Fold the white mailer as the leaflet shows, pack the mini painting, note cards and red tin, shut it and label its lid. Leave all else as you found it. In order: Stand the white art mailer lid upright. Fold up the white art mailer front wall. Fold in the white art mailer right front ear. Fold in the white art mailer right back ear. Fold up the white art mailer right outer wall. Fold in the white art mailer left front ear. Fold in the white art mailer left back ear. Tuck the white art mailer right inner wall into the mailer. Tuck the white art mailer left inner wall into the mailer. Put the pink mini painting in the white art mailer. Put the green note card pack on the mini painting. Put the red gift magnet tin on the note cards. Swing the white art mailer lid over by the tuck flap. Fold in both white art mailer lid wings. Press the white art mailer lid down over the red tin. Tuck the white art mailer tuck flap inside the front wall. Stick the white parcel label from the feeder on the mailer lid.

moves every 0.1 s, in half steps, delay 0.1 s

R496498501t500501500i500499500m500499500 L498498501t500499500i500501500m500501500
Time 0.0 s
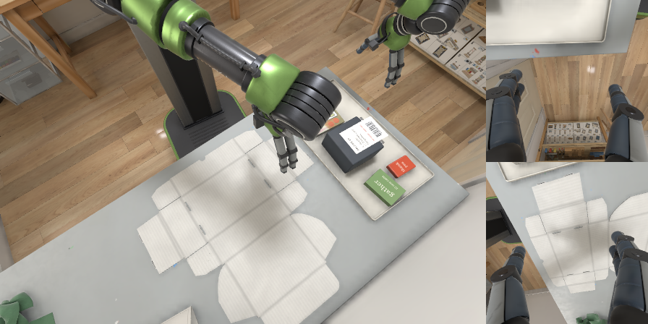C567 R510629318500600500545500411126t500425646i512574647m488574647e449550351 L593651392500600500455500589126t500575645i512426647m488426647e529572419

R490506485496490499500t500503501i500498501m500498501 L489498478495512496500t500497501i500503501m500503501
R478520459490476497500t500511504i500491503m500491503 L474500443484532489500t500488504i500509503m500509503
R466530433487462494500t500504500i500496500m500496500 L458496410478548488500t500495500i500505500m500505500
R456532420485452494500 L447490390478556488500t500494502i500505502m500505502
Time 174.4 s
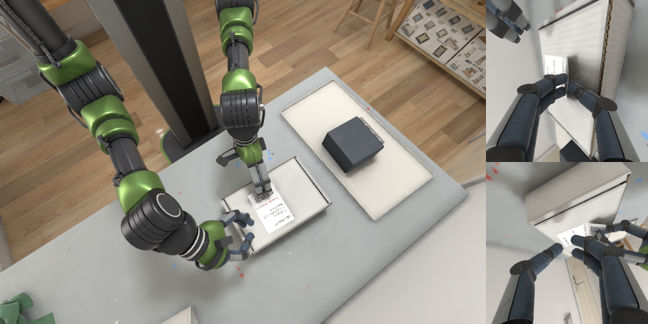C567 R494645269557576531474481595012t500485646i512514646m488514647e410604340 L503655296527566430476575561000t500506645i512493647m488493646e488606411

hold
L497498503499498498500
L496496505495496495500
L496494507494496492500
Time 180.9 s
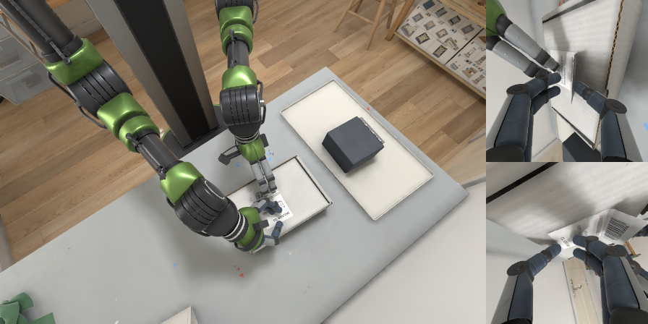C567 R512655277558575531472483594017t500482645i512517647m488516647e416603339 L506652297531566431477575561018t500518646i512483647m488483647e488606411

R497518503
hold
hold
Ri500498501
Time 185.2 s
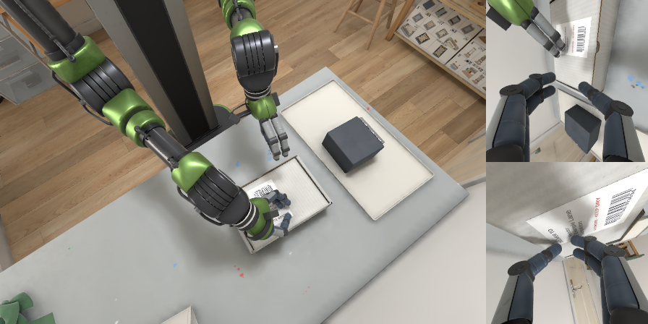C567 R517655282559575529473485595015t500483645i512514646m488516647e417603341 L513638317531566431477575562036t500527646i512474647m488474647e487607428

R468488556507500504500i500504501 L520468543t500503500i500497500m500497500
R456492577511500507500i500501500 L518468542t500506500i500494500m500493500
R452498584512500508500 L515470543
R462512564i500499500 L512476532i500496500
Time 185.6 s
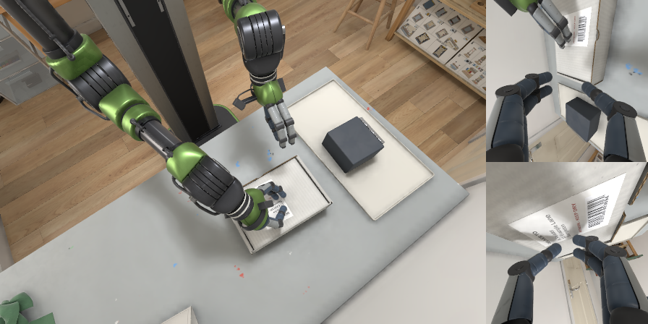C567 R514654288558576529473484595016t500483645i512517647m488516647e412605346 L516633323531566431477575562046t500532646i512469647m488469647e485606432

R477526537
R491524516495500496500
R496514507486500492500
R496500507486500492500
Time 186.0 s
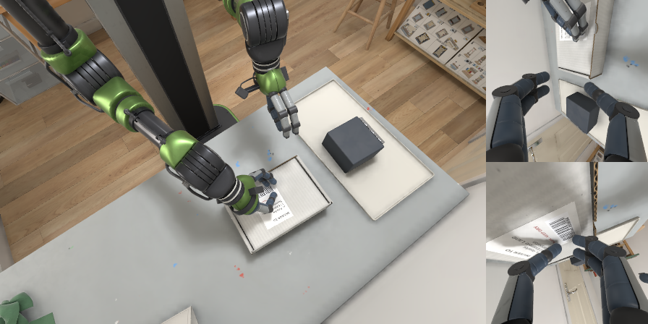C567 R509656296557576531474480595015t500484645i512516647m488516647e407606351 L518630327531566431477575562053t500535646i512466647m488465647e485606434

R493488504491498495500
R474484489503498503500
R457486476512500508500
R457504474514500508500
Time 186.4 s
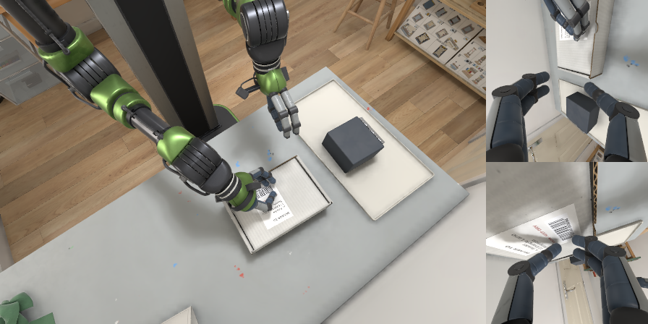C567 R508655296559576528473486595016t500483645i512516647m488516647e404607353 L518630327531566431477575562053t500535646i512466647m488465647e485606434

R471520484509500505500
R486522496497500497500
R494512500486500492500
R495498505485500494500
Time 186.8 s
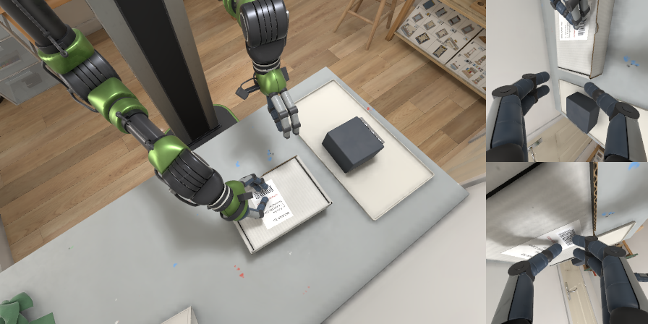C567 R503656293557576532473480594014t500484645i512516647m488516647e405606352 L518630327531566431477575562053t500535646i512466647m488465647e485606434

R491488502490500497500t500498501
R474484489503500503500t500499500
R457486474512500508500
R459502474514500508500
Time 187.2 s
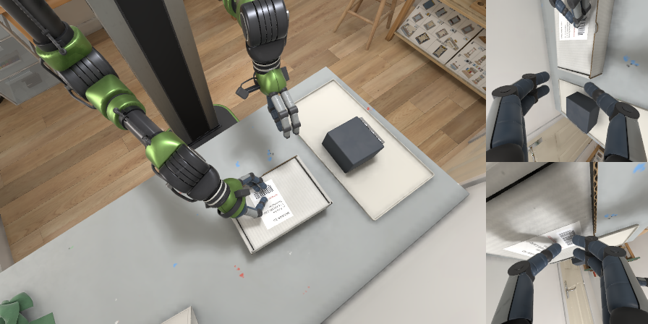C567 R502655293559576528473486595016t500483646i512516647m488516647e403607354 L518630327531566431477575562053t500535646i512466647m488465647e485606434

R471520484509500505500
R486522496497500497500
R493514502486500492500
R495510505485500494500
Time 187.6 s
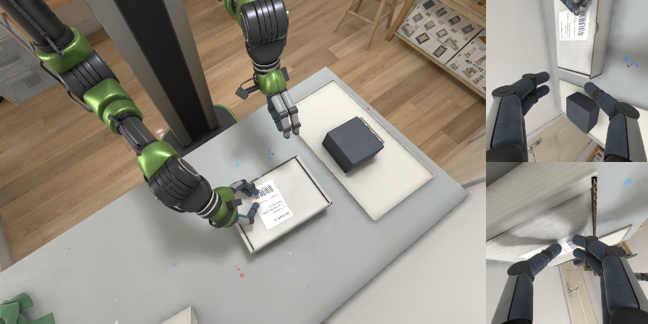C567 R497656289557575532474480594015t500484645i512516647m488516647e403607352 L518630327531566431477575562053t500535646i512466647m488465647e485606434

R495510505
hold
hold
hold
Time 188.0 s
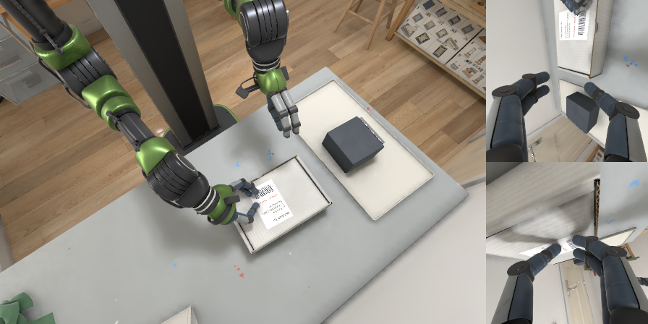C567 R497656289560575527473487595016t500483645i512516646m488516647e401607355 L518630327531566431477575561053t500535646i512466647m488465647e485606434

hold
Ri500499501
hold
L498498499
L496498499
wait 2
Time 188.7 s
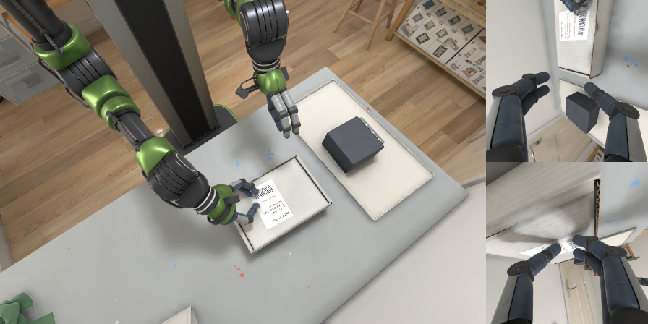C567 R497656289560575527473487595017t500483645i512517646m488516647e401607355 L518630327531566431477575562053t500535646i512466647m488465647e485606434

hold
R489480503t500499500i500500501m500501500
R479450502t500496500i500503501m500504500
R465434501i500504501
R451434499i500504500m500504500
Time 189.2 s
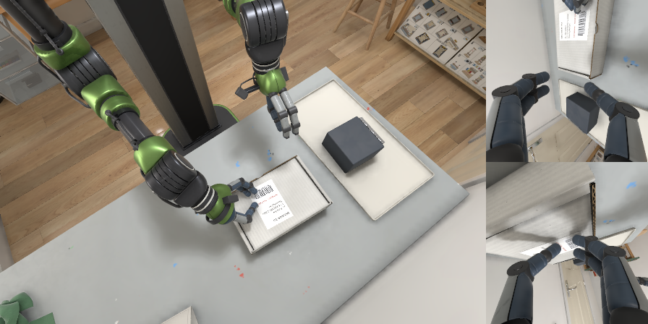C567 R496654289559576527473486595018t500482645i512517647m488517647e401607355 L518630327531566431477575562053t500535646i512466647m488465647e485606434

R438446500t500496500i500505499m500504500
R434454501m500504500
R432456500t500495500i500506499m500505500
R432458498i500504500
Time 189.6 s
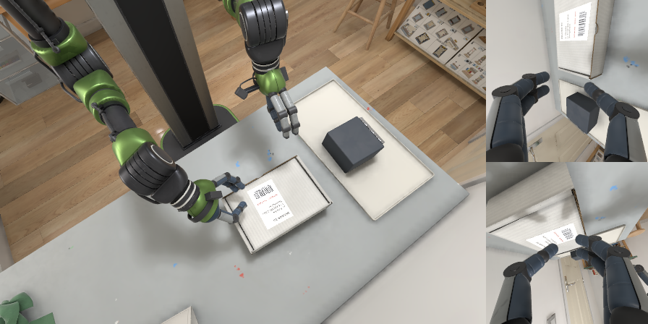C567 R488645289560576527473487596028t500477645i512522647m488522647e397607359 L518630327531566431477575562053t500535646i512466647m488465647e485606434

R432458498t500494500i500506500m500506500
R432460498t500496500i500504500m500504500
R432458498t500494500i500506500m500506500
R432458500i500504500m500504500
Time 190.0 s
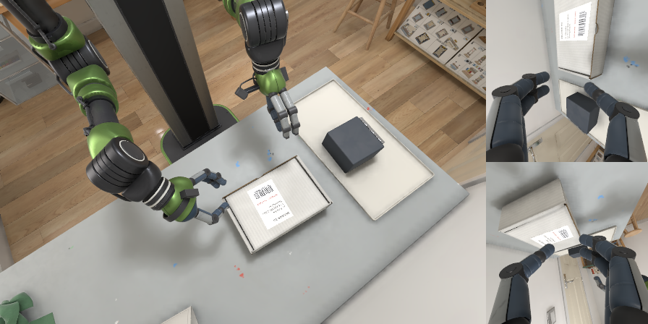C567 R477638288560576527473487596039t500471645i512527646m488527647e395607363 L518630327531566431477575562053t500535646i512466647m488465647e485606434

R432458500t500494500i500506500m500506500
R434460499
R452472500
R471484500500498500500
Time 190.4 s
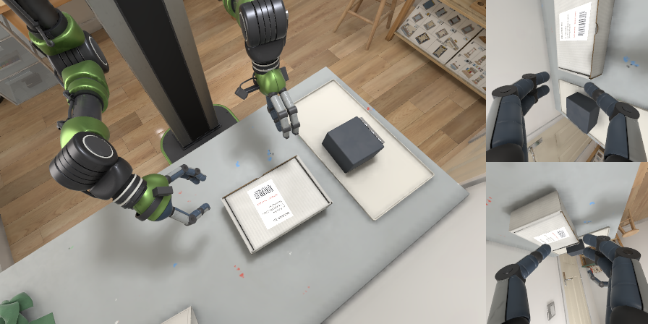C567 R467632288560576527473487596050t500466645i512533646m488533647e394607366 L518630327531566431477575562053t500535646i512466647m488465647e485606434

hold
hold
hold
hold
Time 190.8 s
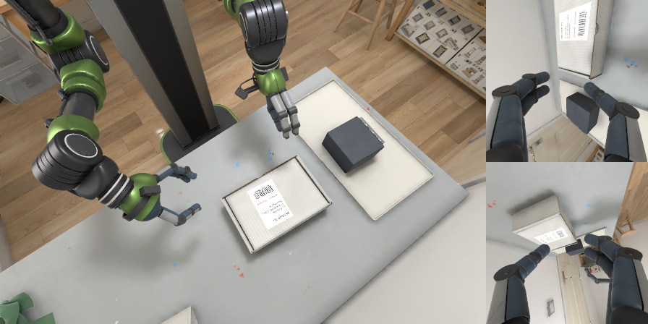C567 R463630288560576527473487595052t500465645i512534646m488534647e394606367 L518630327531566431477575562053t500535646i512466647m488465647e485606434

hold
hold
hold
hold
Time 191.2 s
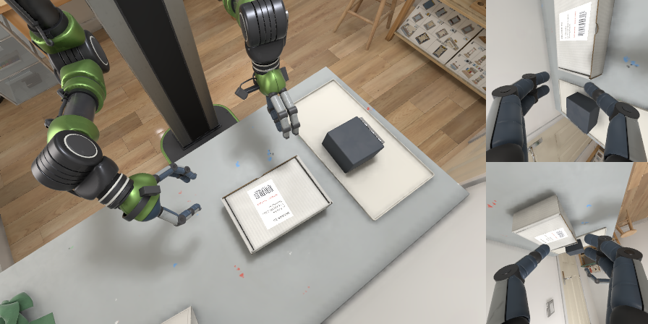C567 R463630288559576527473487595052t500465645i512534646m488534647e394607367 L518630327531566431477575562053t500535646i512466647m488465647e485606434

hold
hold
hold
hold
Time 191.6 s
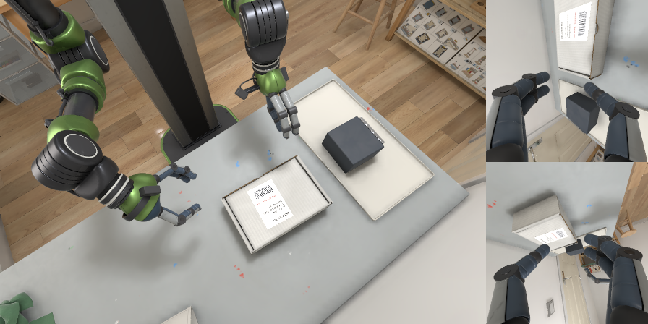C567 R463630288559576527473487595052t500465645i512534646m488534647e394607367 L518630327531566431477575562053t500535646i512466647m488465647e485606434

done
